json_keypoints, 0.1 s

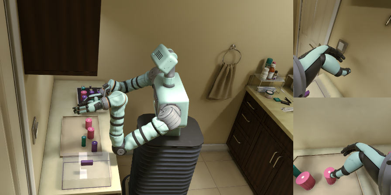R 501 -49 981, 24 67 -71, 94 -33 0, 67, tips 12 -1 105, 18 79 105, 4 79 105. L 541 267 1211, 89 -30 -33, -35 -93 -10, 31, tips 13 -17 104, 18 -61 105, 4 -61 105. Base. Camera 431 1388 2013, -16 -83 -53, -99 10 14
{"right": {"points": [472.5, -129.4, 1065.6, 460.3, -34.8, 980.8, 542.1, -63.7, 981.2], "thumb": [12.2, -0.5, 104.8], "index": [18.2, 78.6, 104.9], "middle": [3.5, 79.1, 105.1]}, "left": {"points": [433.9, 303.8, 1251.4, 532.0, 243.6, 1208.7, 550.2, 291.3, 1214.0], "thumb": [12.8, -17.3, 104.4], "index": [17.8, -61.2, 105.3], "middle": [3.5, -61.2, 105.1]}, "base": [0.0, 0.0, 0.000]}

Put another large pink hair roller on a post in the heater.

{"right": {"points": [469.0, -107.0, 1043.1, 455.1, -12.6, 958.2, 537.8, -40.4, 958.6], "thumb": [12.2, -0.4, 104.9], "index": [18.1, 78.8, 104.9], "middle": [3.8, 79.3, 105.0]}, "left": {"points": [433.8, 304.0, 1251.4, 531.9, 243.8, 1208.7, 550.0, 291.4, 1214.1], "thumb": [13.0, -17.1, 104.4], "index": [17.7, -61.3, 105.2], "middle": [3.5, -61.4, 105.1]}}
